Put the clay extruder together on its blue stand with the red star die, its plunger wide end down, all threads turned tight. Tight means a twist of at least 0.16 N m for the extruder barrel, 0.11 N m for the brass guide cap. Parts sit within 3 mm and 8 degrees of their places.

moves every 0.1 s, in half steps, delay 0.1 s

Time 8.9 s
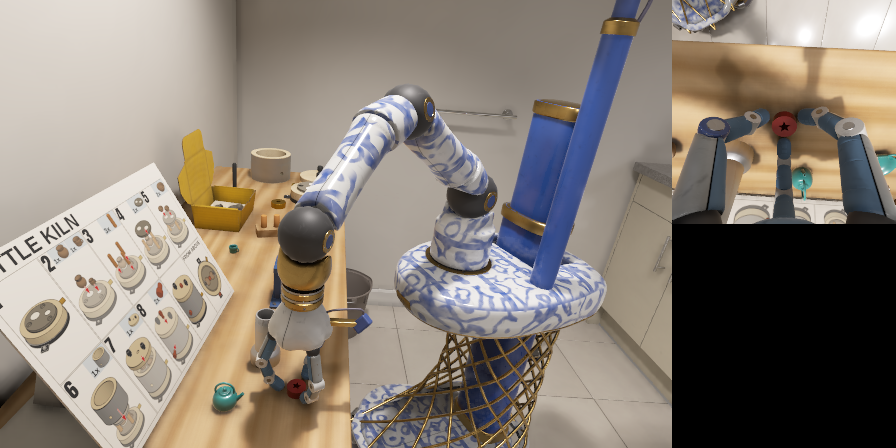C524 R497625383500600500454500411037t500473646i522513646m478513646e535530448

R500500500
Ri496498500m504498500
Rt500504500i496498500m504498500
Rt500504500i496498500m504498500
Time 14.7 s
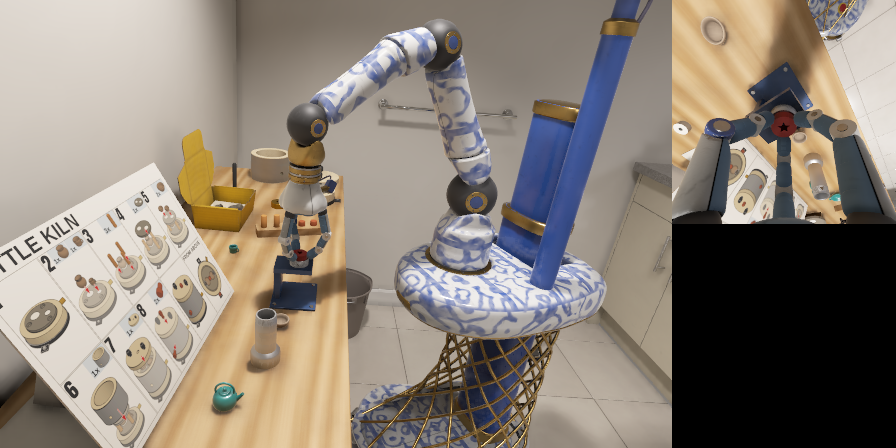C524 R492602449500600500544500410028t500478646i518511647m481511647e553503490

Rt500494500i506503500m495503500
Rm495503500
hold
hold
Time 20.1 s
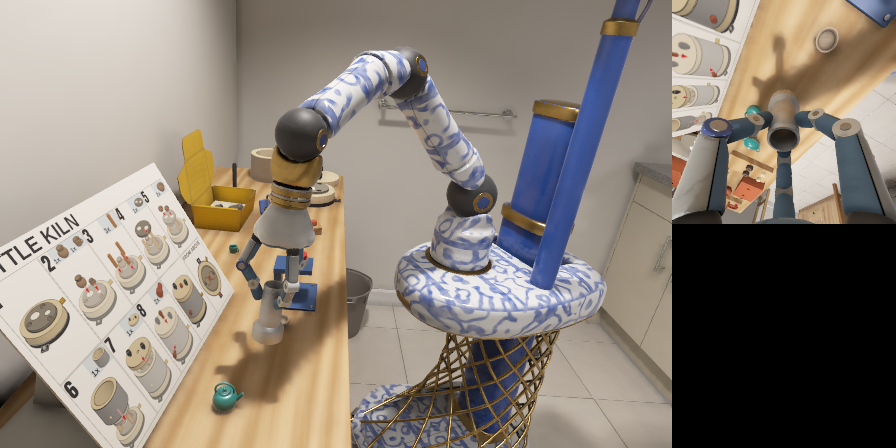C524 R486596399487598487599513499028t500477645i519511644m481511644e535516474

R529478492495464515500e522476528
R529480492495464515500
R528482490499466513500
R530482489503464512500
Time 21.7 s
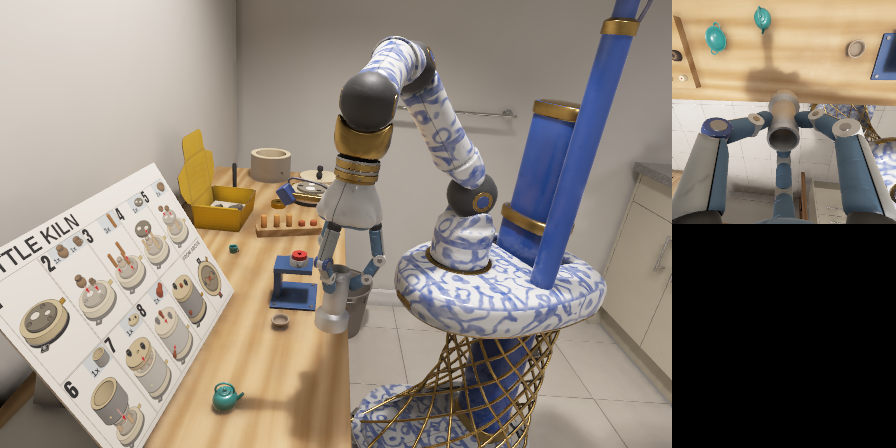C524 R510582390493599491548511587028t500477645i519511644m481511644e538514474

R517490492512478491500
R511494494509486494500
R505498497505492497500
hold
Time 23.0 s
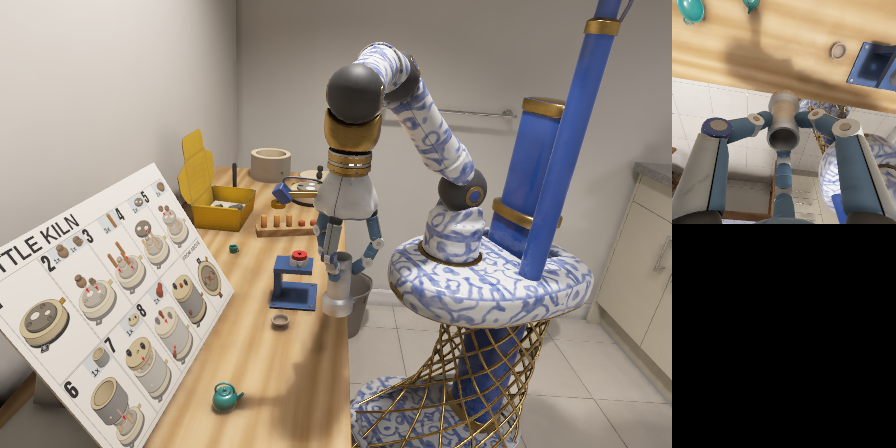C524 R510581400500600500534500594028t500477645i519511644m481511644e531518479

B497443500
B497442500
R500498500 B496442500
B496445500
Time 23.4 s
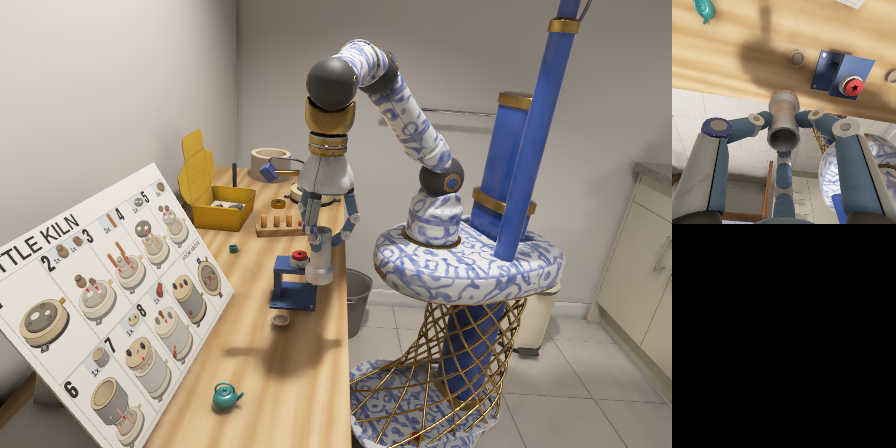C524 R502580422500600500534500594028t500478645i519511644m481511644e523518501

B497450500
B498457500
B498465500
B498475500
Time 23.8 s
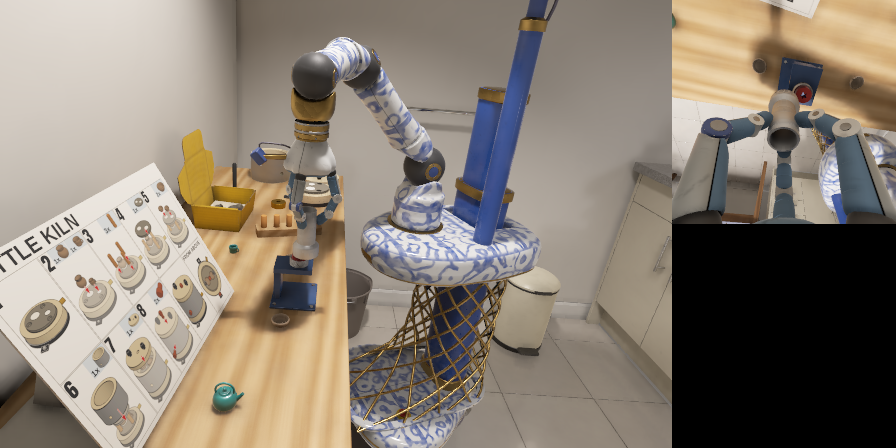C524 R494580443500600500534500594028t500478645i519511644m481511644e516518521

B499486500
hold
hold
hold
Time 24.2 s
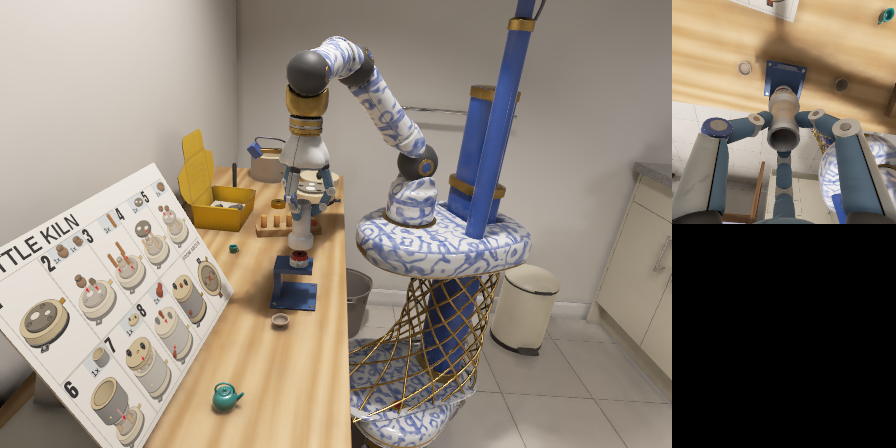C524 R492580450500600500534500594028t500478645i519511644m481511644e513518528

hold
hold
hold
R500514500
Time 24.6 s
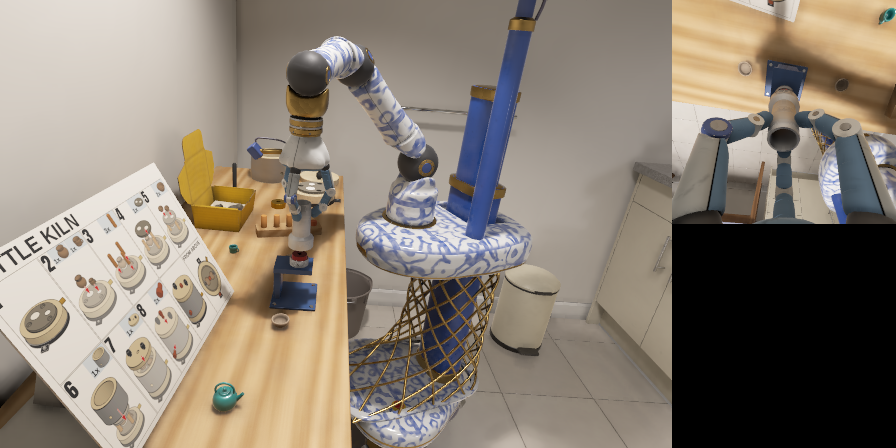C524 R492580449500600500534500594028t500478645i519511644m481511644e514518528

R498528500
R498532500
R498526500
R500520500
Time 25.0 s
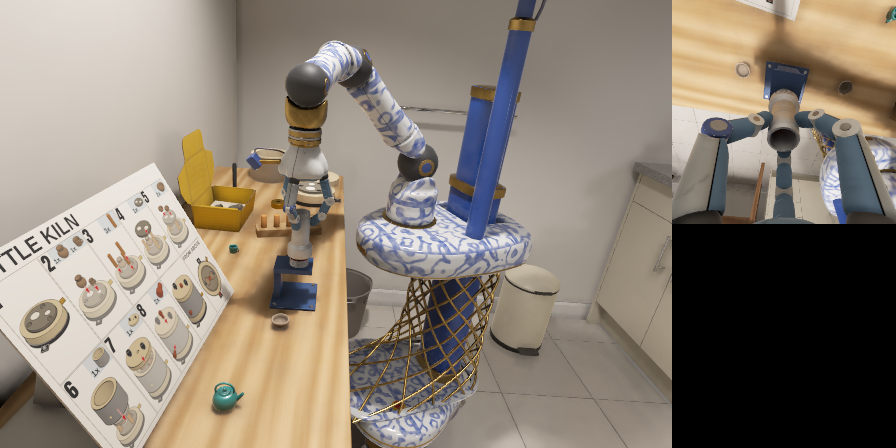C524 R492586449500600500534500594028t500478645i519511644m481511644e513519528

R500514500
R500508500
hold
R500500500
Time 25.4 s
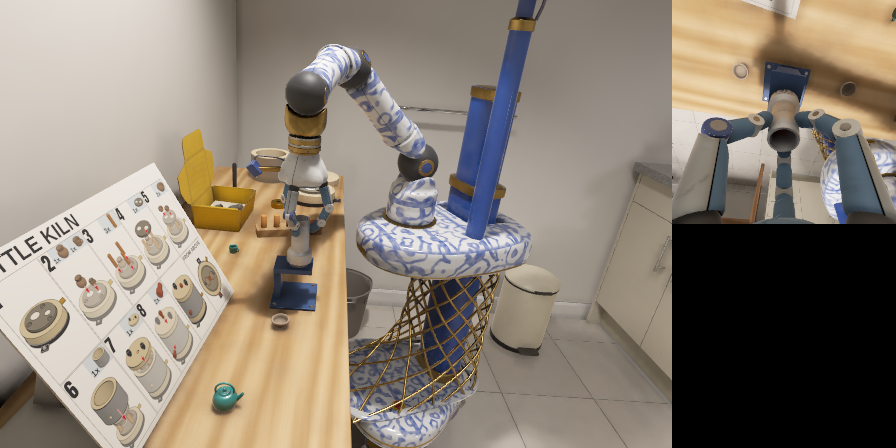C524 R492588449500600500534500594028t500478645i519511644m481511644e512520528

hold
R500500500500504500500
R500500500500524500500
R500500500500548500500
R500500500500576500500
R500500500500598498500
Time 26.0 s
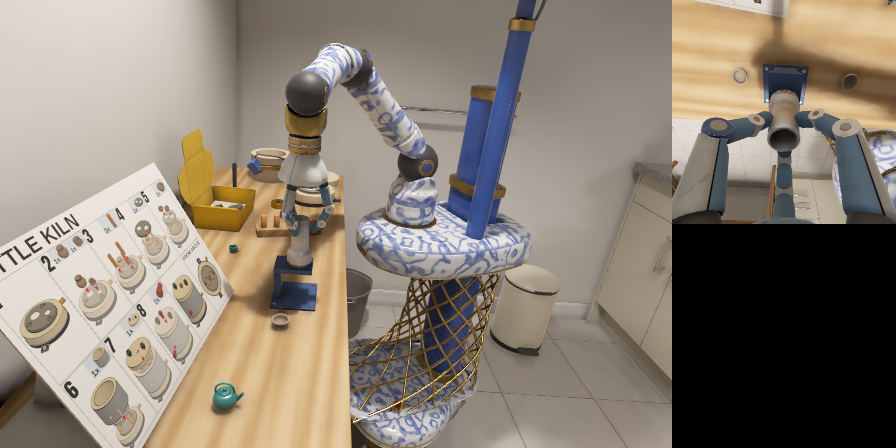C524 R492588449500600500550500587028t500478645i519511644m481512644e513519528

R500500500500608498500
R500500500502610500500m518489491
R500500500502610500500
R500500500500612500500
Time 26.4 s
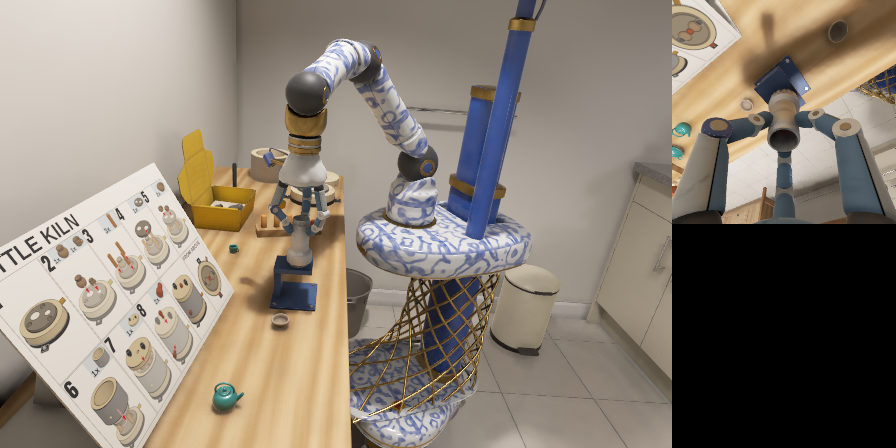C524 R492589449500600499592500539028t500478645i519511644m481512644e518516526

R498502500500612500500
R498500500502610498500
R498500500502610498500
R500502500500610500500
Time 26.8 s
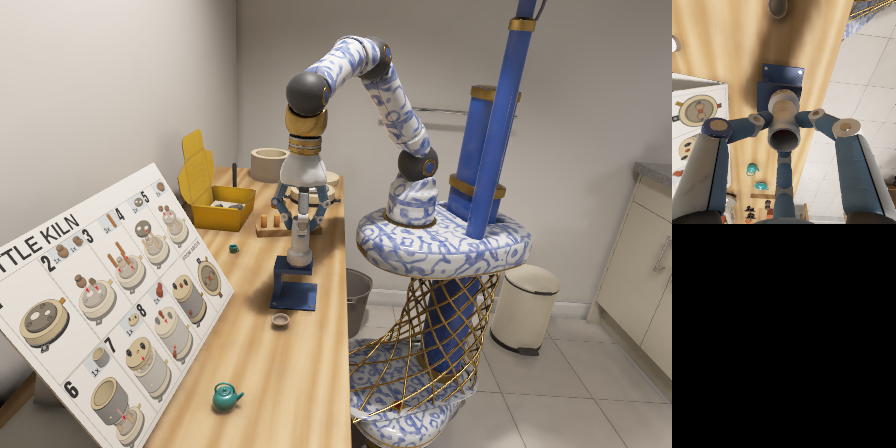C524 R492589449500600500592500460028t500478645i519511644m481511645e523514523

R500502500500610500500
R500500500500612498500
R498502500502612498500
R498502500502610500500
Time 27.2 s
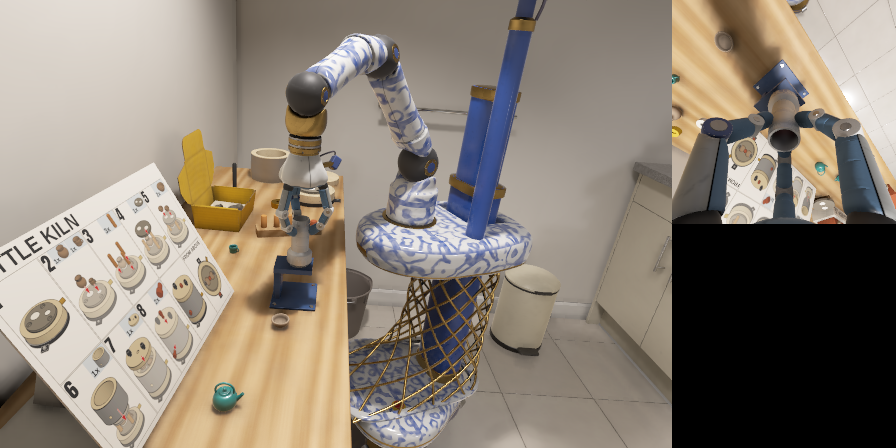C524 R492589449500600499535499406028t500478645i519511645m481511645e527512521

R500500500500610500500
R500500502500612500500
R500502500500612498500
R500502500500610498500
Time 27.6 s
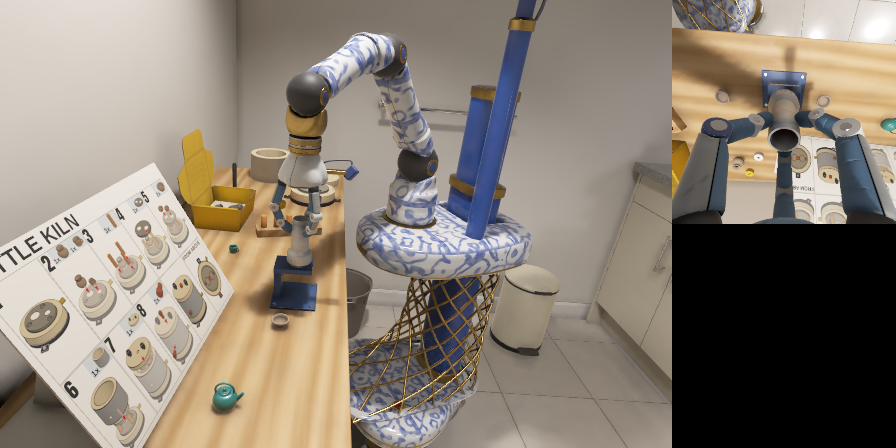C524 R492589449500600500447500415028t500478645i519511645m482512645e531511519

R500500500500610500500
R500500500500610500500
R500500500500610498500
R500500500500610498500
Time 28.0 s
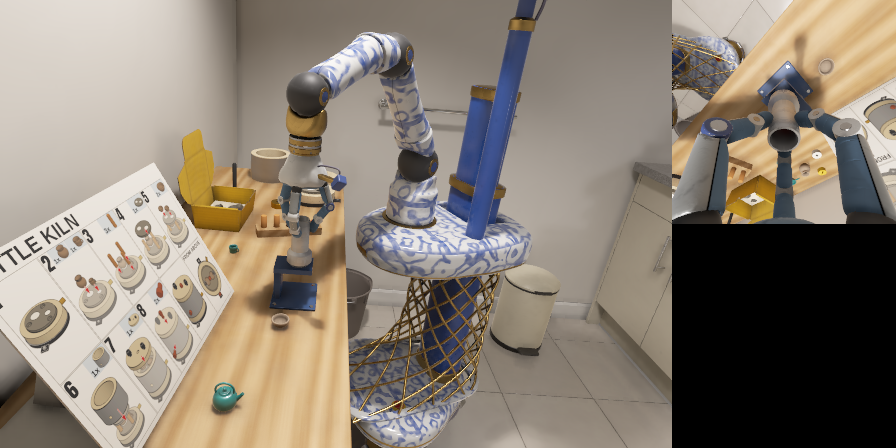C524 R492589449500600500405500470028t500478645i519511645m482511645e534511517

R498500500500612500500
R498500500500610500500
R500500500500610500500i481491490m517489490
R500500500500610500500
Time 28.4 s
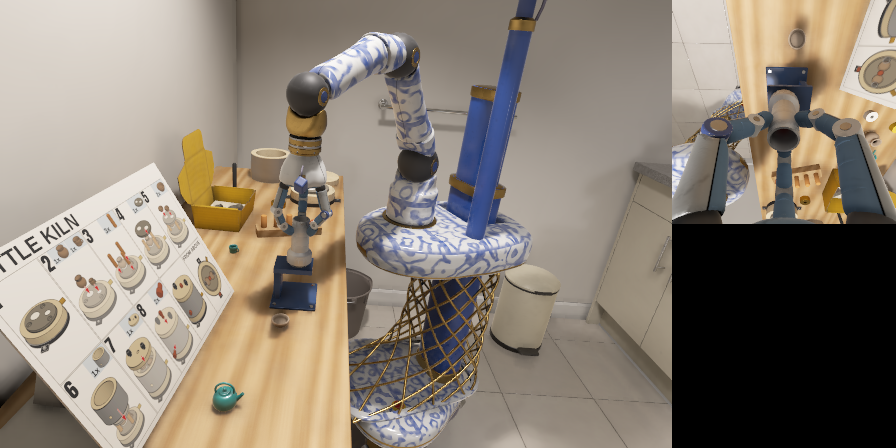C524 R492589449500600500418500557028t500478645i519511645m481511645e537510515

R500500500500612500500
R498500500500612498500
R498500500500610498500
R498500500500606500500t500511495i486493493m514492493
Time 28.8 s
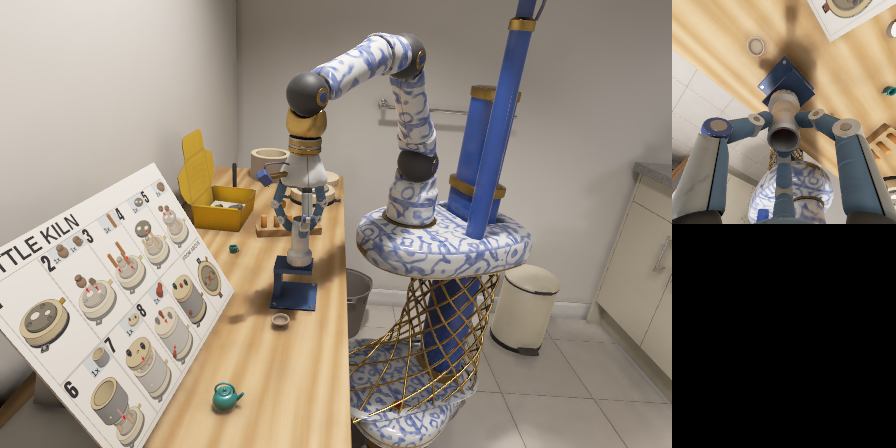C524 R492589449501600500485500599028t500478645i519511644m481511645e540511513

R500500500500590500500t500504498i495497498m505497498
R500500500500566500500t500499500i501500500m501500500
R500500500500536500500t500499500i501500500m499500500
Rt500498500i501501500m499501500
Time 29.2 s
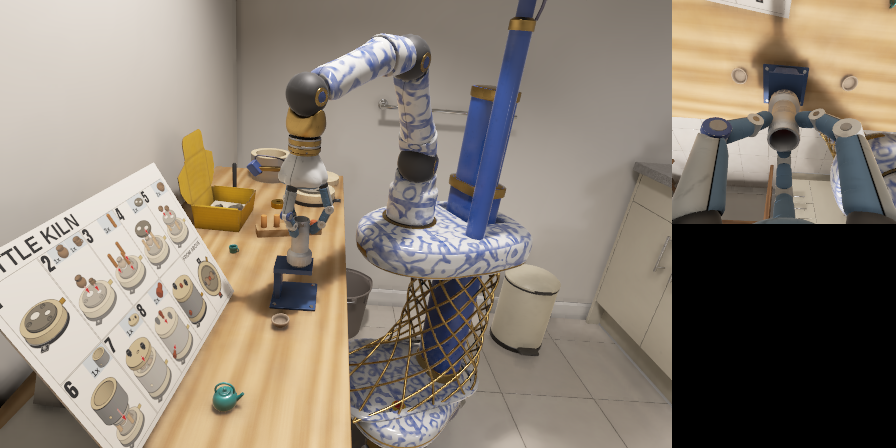C524 R492589449501600499547500588030t500477645i520512645m480512645e542511511

Rt500498500i501501500m498500500
Ri501501500
R500500500500496500500
R500500500500478500500
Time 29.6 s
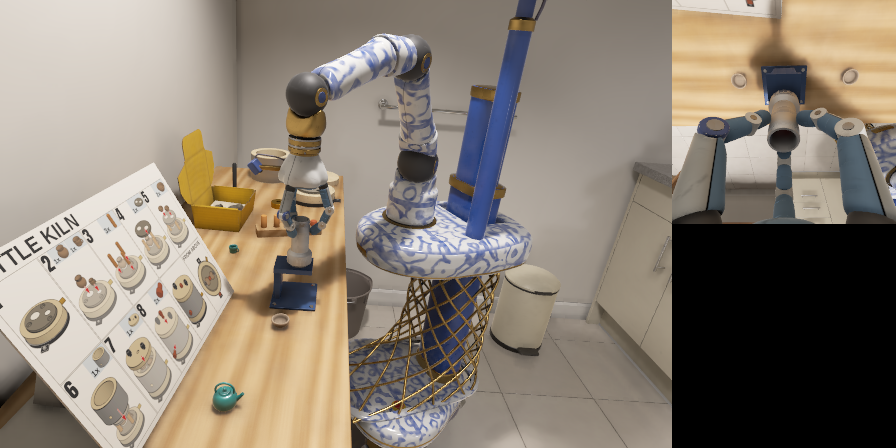C524 R492589449500600499552500585034t500474645i521513645m478513645e543511511

R500500500500452500500
R498500500500422502500t500499500i502501500m498501500
R500500500500402502500t500498501i502501501
R500500502500392500500
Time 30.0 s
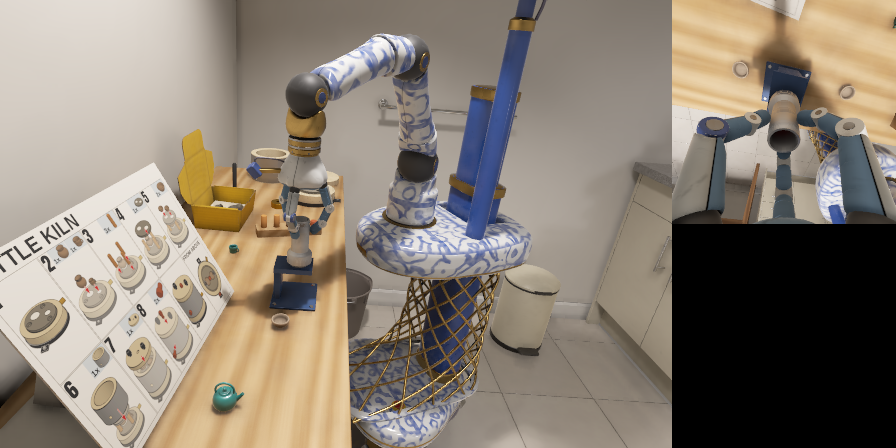C524 R492589449500600500522500598035t500474645i522513645m477513645e541511511

R500500502500390500500i502501501m499501501
R500498500500390500500t500498501m498501501
R500498500500390500500i502501501m498501501
R500500500500390500500
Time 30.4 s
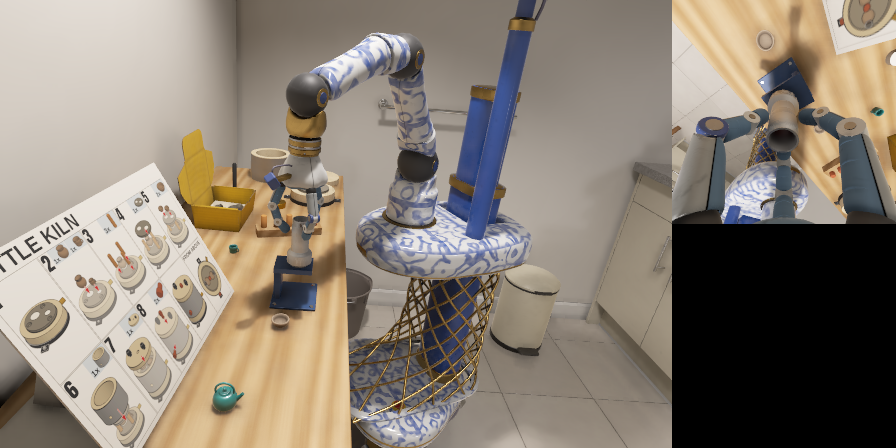C524 R492589449500600500445500584040t500472646i524514646m475514646e539511514

R500500500500390500500t500499500m499501500
R500500500500390500500
R500500500500388500500
R500500500498390500500
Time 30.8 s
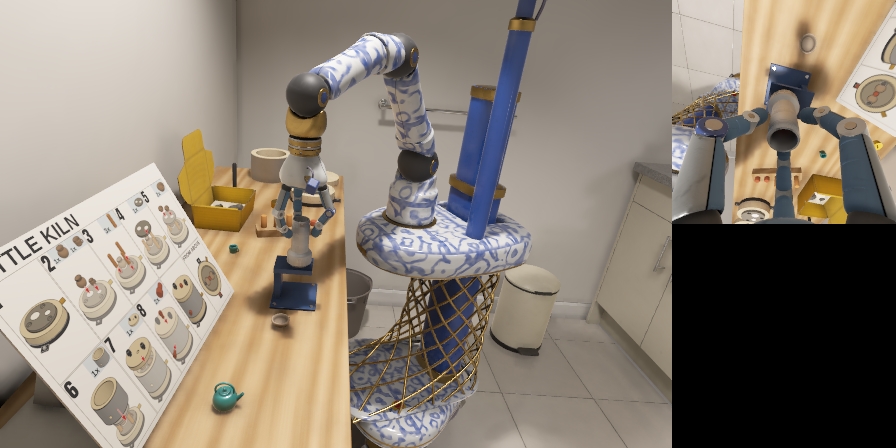C524 R492589449500600500402500518043t500470647i525515647m474515646e536511516

R500500500498390500500
R500500502500390500500
R500500500500390500500
R500498500500390500500
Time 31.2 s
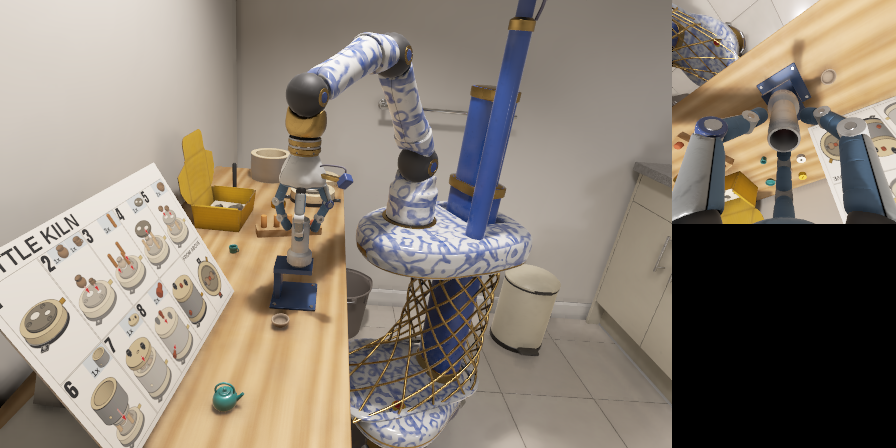C524 R492589449500600499413500450043t500470646i525515647m474515646e533511518

R500498500500390502500
R500500500500388502500
R500500500500388500500
R500500500500390500500
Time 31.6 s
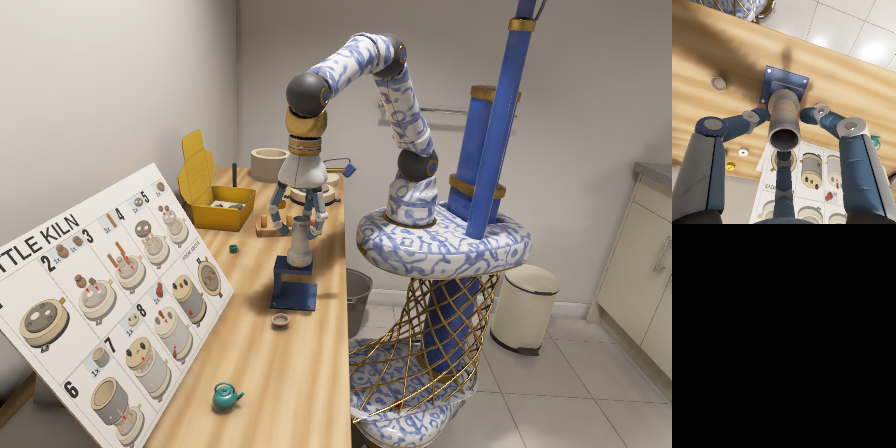C524 R492589449500600500476500403043t500470646i525515647m474515646e530511520

R500500500500390500500
R500500502500390500500
R500500502498390500500
R500500500498390500500
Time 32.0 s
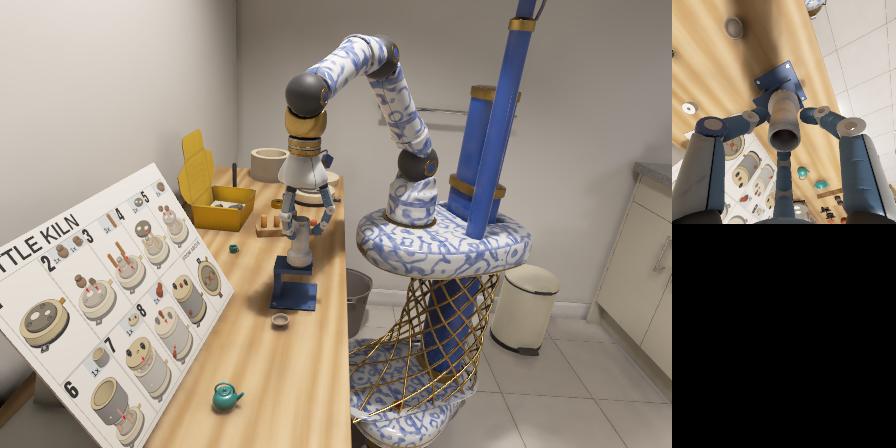C524 R492589449500600500562500421043t500470646i525515647m474515646e526513522

R500500500500390502500
R500500500500390502500
R500498500500390500500
R500500500500388500500e472514514
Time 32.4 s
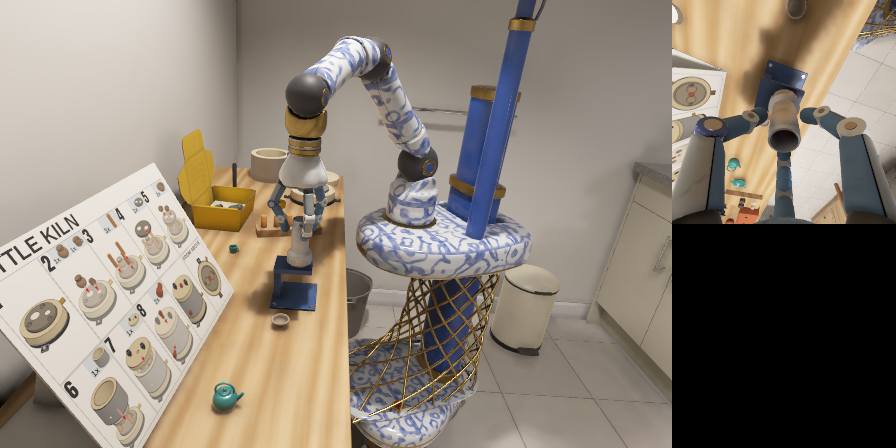C524 R492589449500600500598500480043t500470646i525515647m474515646e522514524

R500500500498388500500t500503500i497498500m502499500
R500500500498390500500t500505500i495497500m504498500
R500498502498394500500
R500500500500412500500t500505500i495497500m504498500
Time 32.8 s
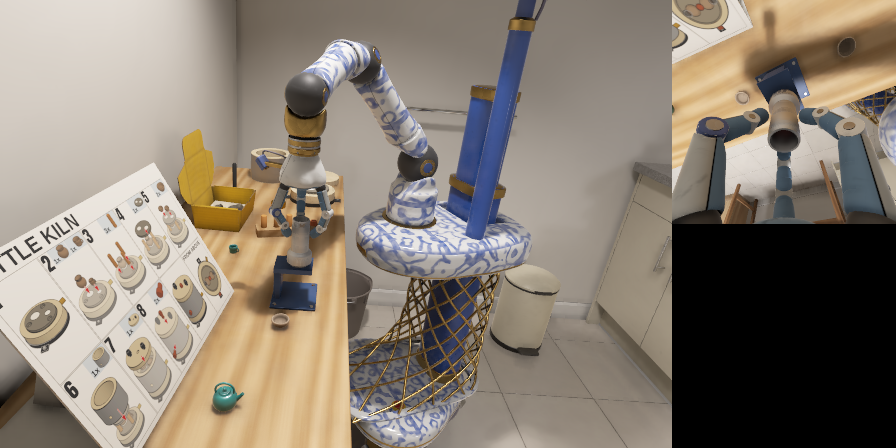C524 R492589449500600500576500565039t500473646i523514647m475514646e516517526

R500500500500434500500t500505500i495497500m504498500
R500500500500464500500t500505500i495497500m504498500
Rt500499500i500500499m501499500
Rt500507497i491494495m509495496
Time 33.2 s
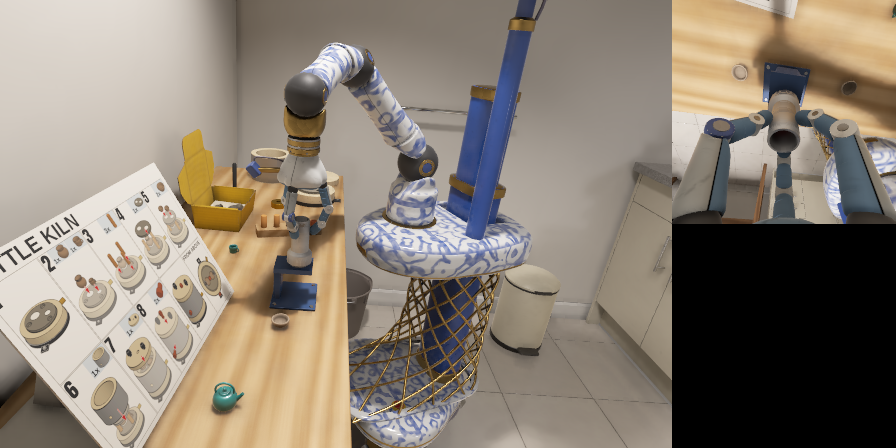C524 R492589449501600500536500593031t500477647i519512648m479512647e513519527

Rt500515493i482488489m518491491
R500500500500504500500
R502498500500522500500i483489491
R502498500500548500500
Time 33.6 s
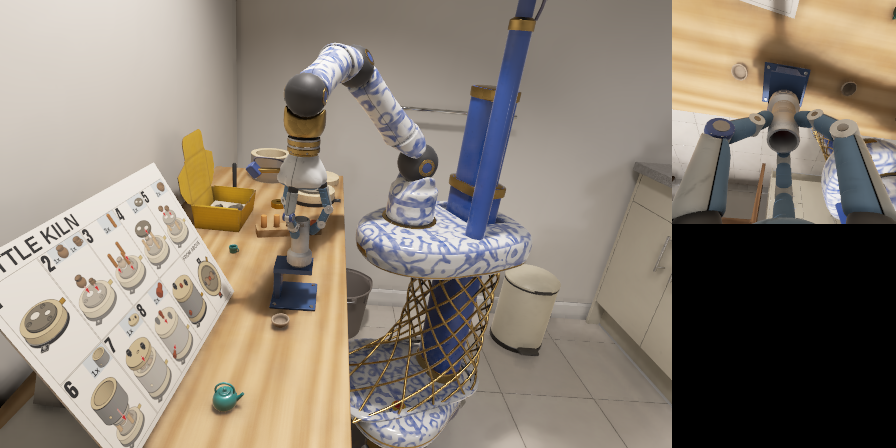C524 R492589449501600500536500593028t500478646i518511646m480511646e513519527

R500498500500578500500m515491492
R500498500500598500500i482491491
R500498500500608500500i481490490m516489491
R500500500502612500500t500516493i478489489m518488490
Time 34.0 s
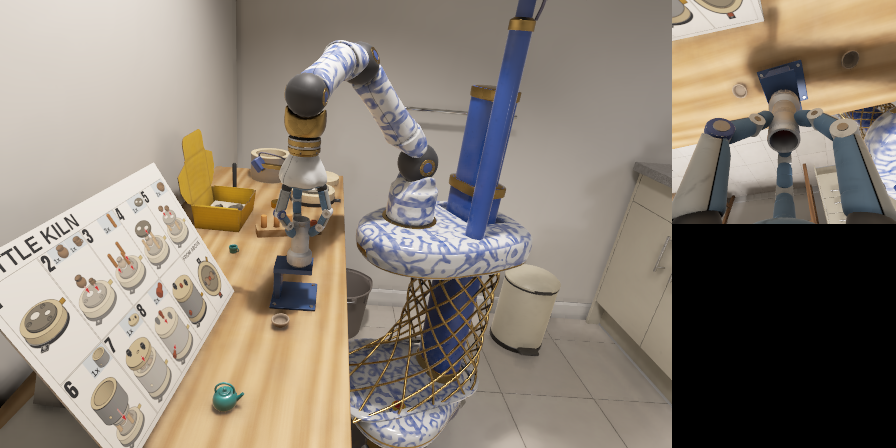C524 R492589449500600500577500564028t500478646i519510646m481512646e517516526

R500498500502612500500t500518491i476487486m520487488
R500498500500612498500t500519491i475487486m521486487
R500500500500610500500
R500498500500610500500
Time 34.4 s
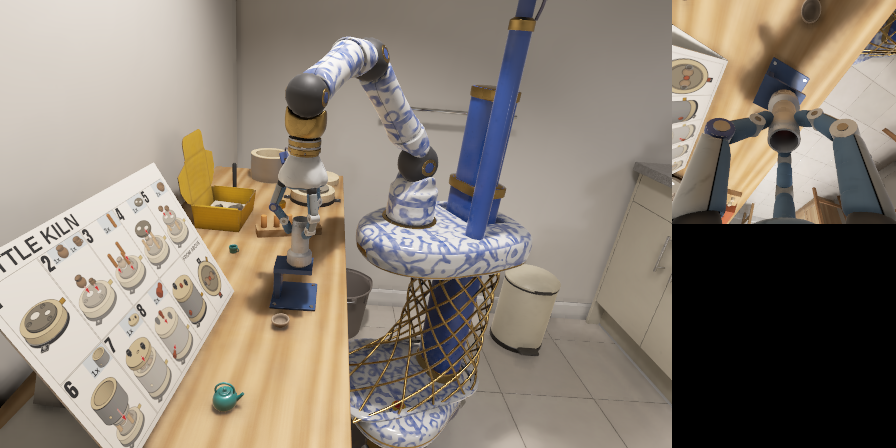C524 R492589449500600500600500498028t500478646i519511646m481512646e522514524

R500498500500612500500
R500498500500612498500
R498498500500612498500
R498498500500610500500
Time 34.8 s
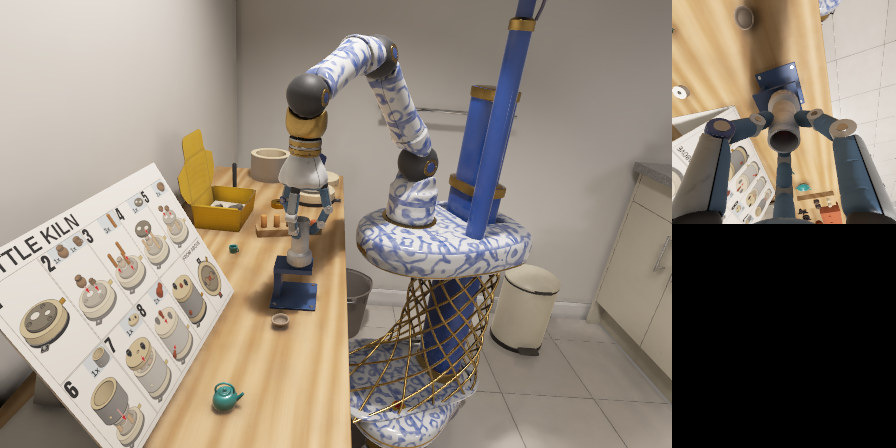C524 R492589449500600500560500420028t500478646i519511646m481512646e526512522

R500498500502610500500
R498500500500612498500
R498500500500612498500
R498498500500610500500
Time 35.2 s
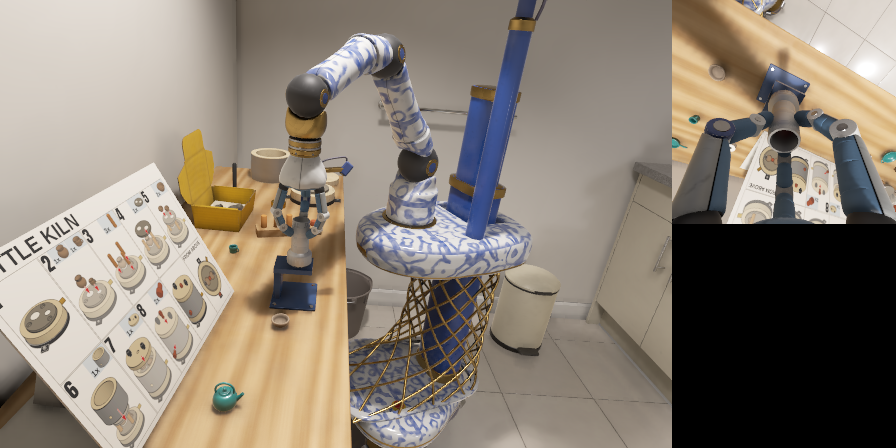C524 R492589449500600500483500401028t500478646i519511646m481512646e530511519

R498498500502612500500
R498498500500612500500
R498500500500610500500
R498500502500610500500
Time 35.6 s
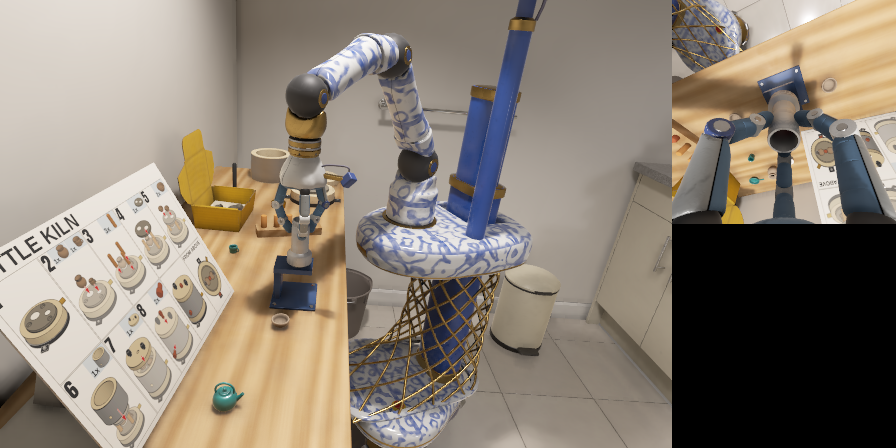C524 R492589449500600500417500444028t500478646i519510646m481511646e533511517

R498498502500612500500
R498498502500612500500
R498500500500612500500
R498500500500610498500
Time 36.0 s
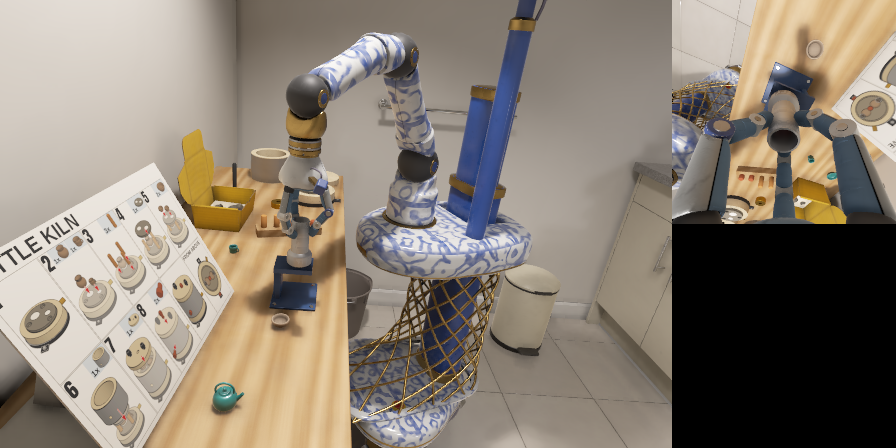C524 R492590449500600500402500522028t500478646i519510646m481511646e537510515

R500498502500610498500
R500498502502612500500
R500500500502612500500
R500500500500610500500
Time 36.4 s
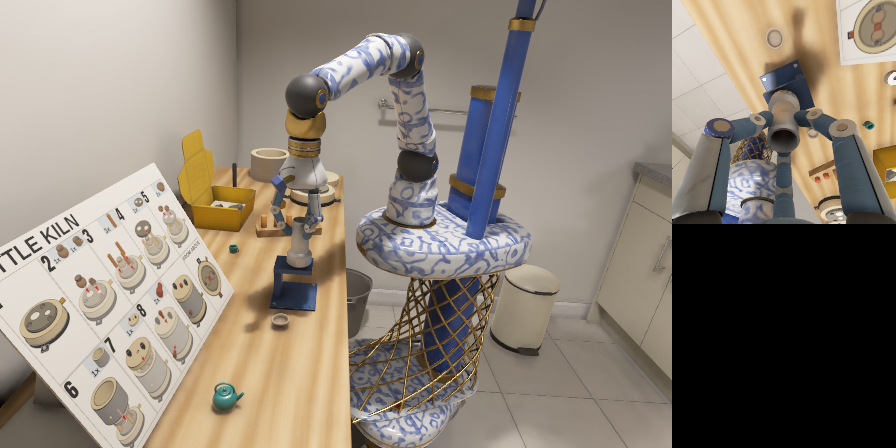C524 R492590449501600500449501586028t500478646i518511646m481511646e539511513

R500498502500610500500
R500498500500608500500t500514493i482490490m516489491e509500494
R500498500500590500500t500505498i493496497m506496498
R500498500500566500500t500499500i501500500m499500500
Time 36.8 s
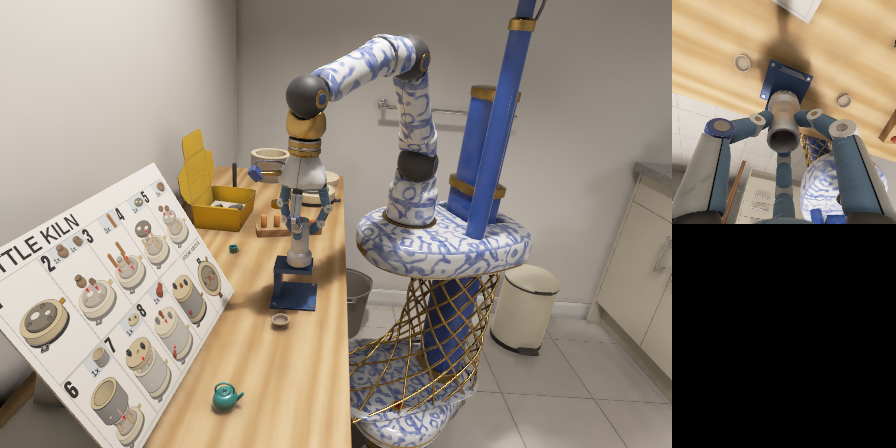C524 R492590449500600500516500599028t500478646i518511646m481511646e542511511

R500500500500536500500t500499500i501501500m499501500
R500500500500514500500t500498500i501501500m499501500
Rt500498500i501501500m498500500
Rt500495500i505504500m495502500
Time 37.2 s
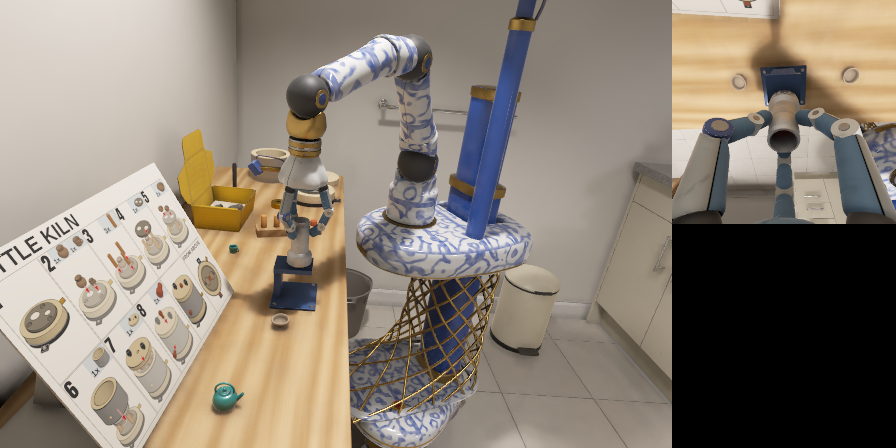C524 R492590449500600500555500584032t500476646i521512647m479513646e543511510

Rt500495500i506504500
R500500500500496500500i504503500m497502500
R500500500500478500500i502501500
R500498500500454500500
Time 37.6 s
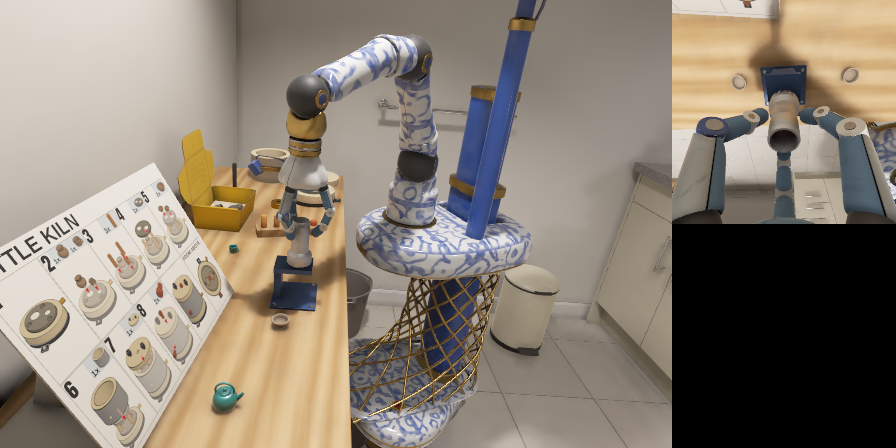C524 R492590449500600500554500584042t500471646i525515647m475514646e543511510

R500498502500426500500
R498500502500404500500
R498500500500392500500
R500500500500388500500
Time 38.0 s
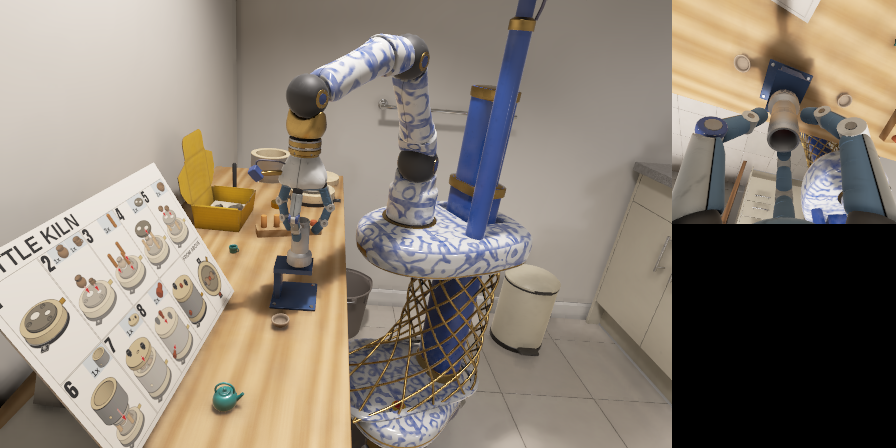C524 R492590449500600500507500600043t500470646i526515647m474515646e541511512

R500500500500388500500
R500498500498390500500
R500500500498390500500
R500500502500388500500
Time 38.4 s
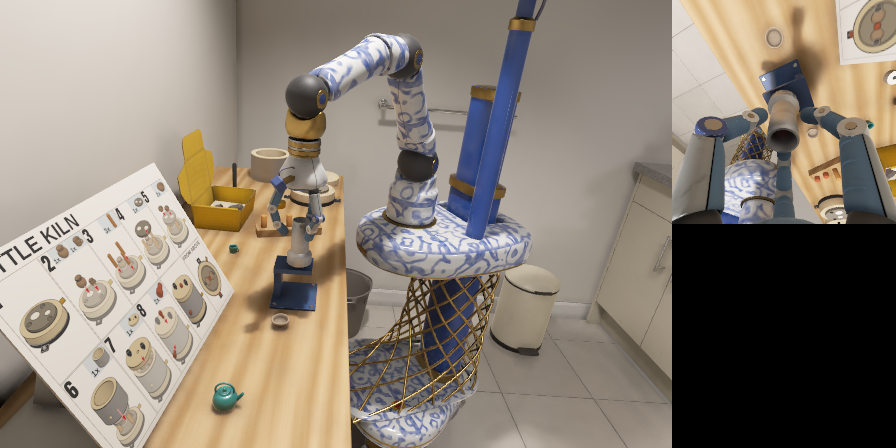C524 R492590449500600500440500580043t500470646i526515647m474515646e538511514

R500500500500388502500
R500500500500390502500
R500498500500390500500
R500500500500388500500
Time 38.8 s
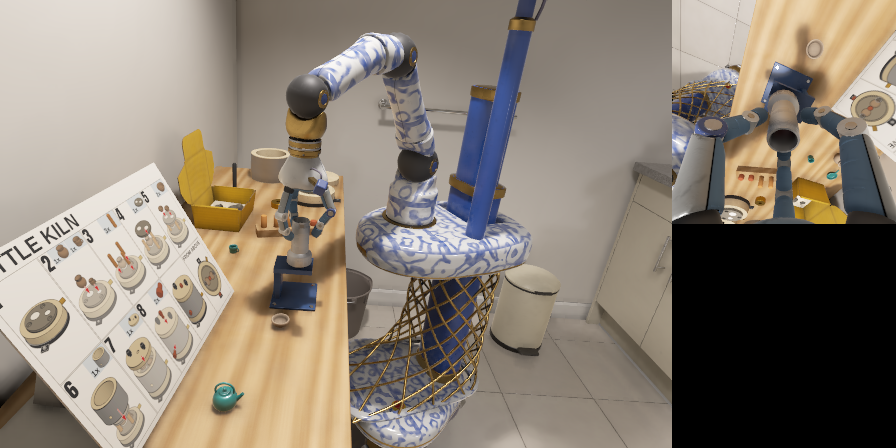C524 R492590449500600500401500512043t500470646i526515647m474515646e535511516

R500500500500388500500
R500500502500390500500
R500498500500390500500
R500500500500388500500
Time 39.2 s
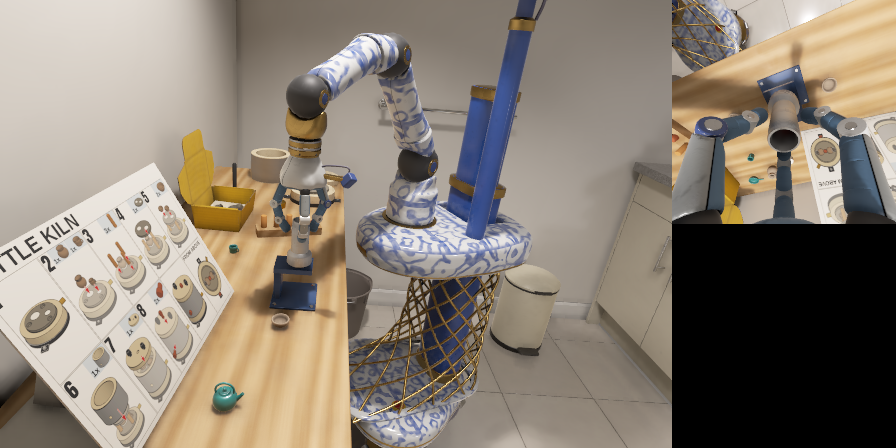C524 R492590449500600500430500429043t500470646i526515647m474515646e532511518

R500500500500388500500
R500500500500390500500
R500500500498390500500
R500500500498388500500
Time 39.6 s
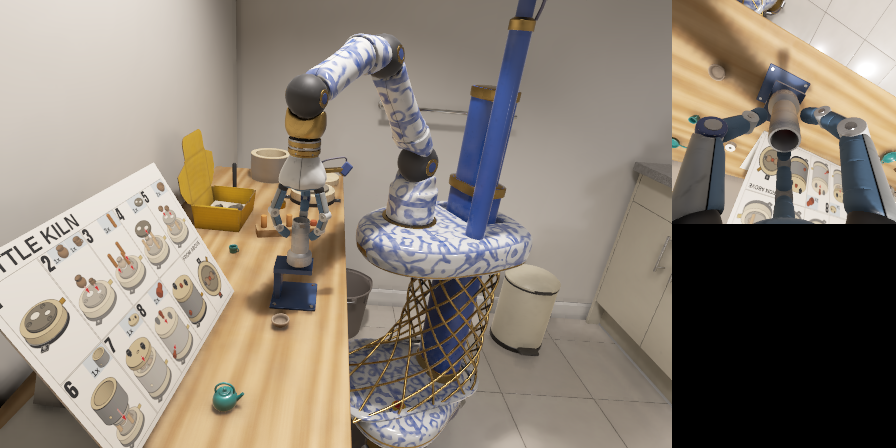C524 R492590449500600500503500400043t500470646i526515647m474515646e529512520

R500498500500388502500
R500498500500390502500
R500500500500390500500
R500500502500390500500
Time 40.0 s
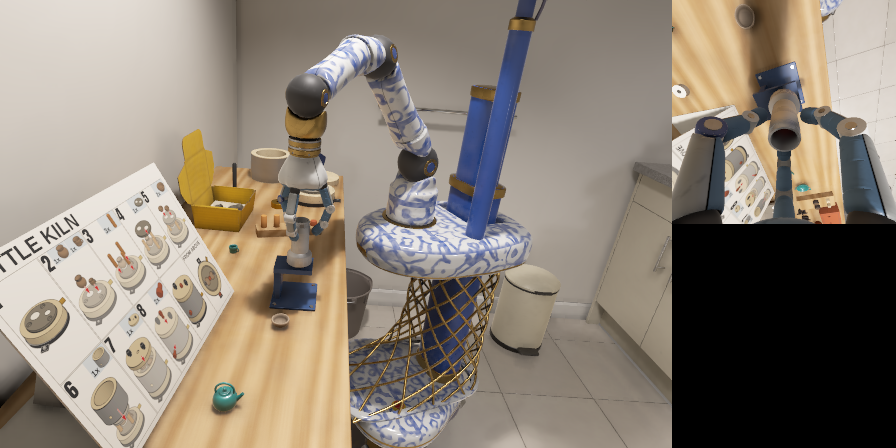C524 R492589449500600500575500434043t500470646i526515647m474515646e525513522

R500500500498388500500
R502500500498388500500
R500500500500390500500e472514512
R500500500500390502500t500502500i498498499m501499500
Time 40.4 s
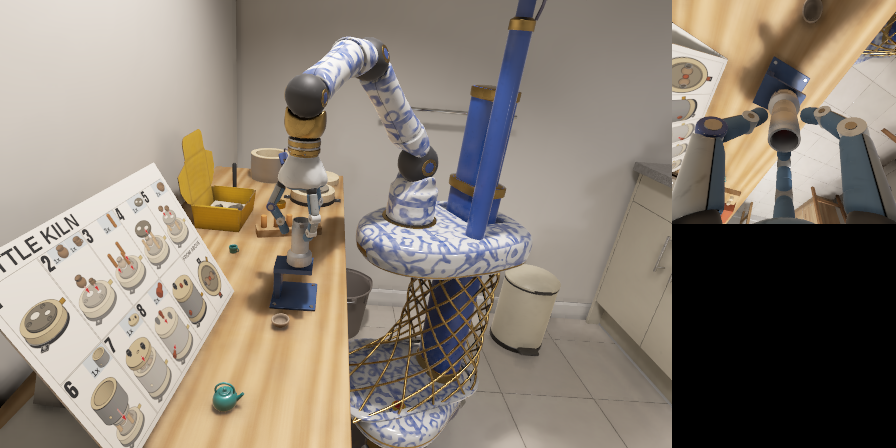C524 R492590449501600500600499509043t500470646i526515647m474515646e521514524

R500500502498390502500t500505500i495497499m504498500
R500500502498392500500i495497500
R500500500500408500500t500505500m504498500
R500500500500430500500t500505500i496498500m504498500
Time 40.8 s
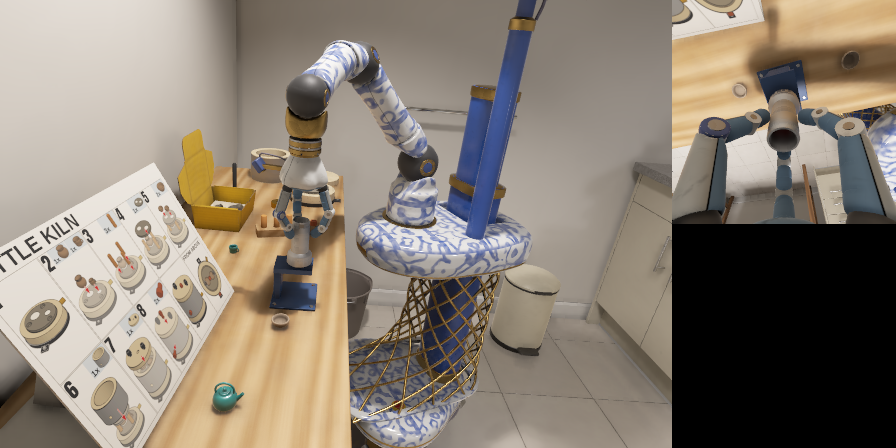C524 R492590449500600500563500578036t500474646i522513646m477513646e515517527

R500500500500462500500i496497500m503498500
R500498500500486500500t500499500i500499500m504498500
Rt500507497i493495497m507496497
Rt500514494i484490491m517491492
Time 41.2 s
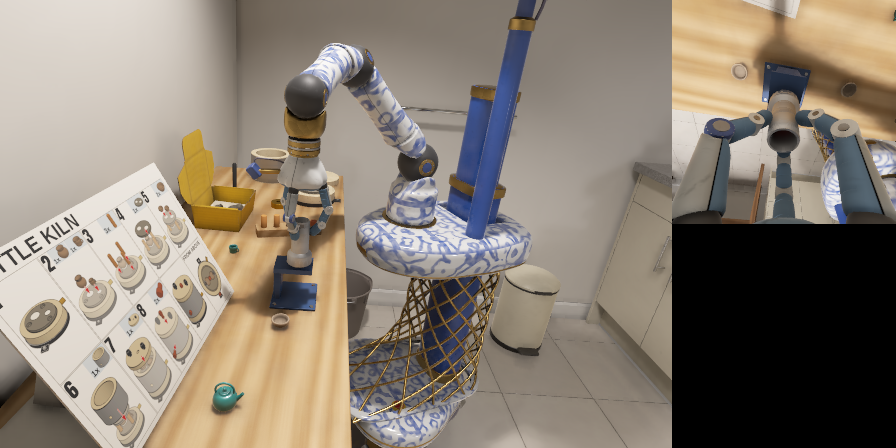C524 R492590449500600500534500594032t500476647i520512647m479512647e513519527

R500500500500504500500t500518492i479487488m520488489
R500500500500522500500t500519491i477486486m522487487
R500498502500546500500t500519491m523487486
R500498502500574500500i476486486
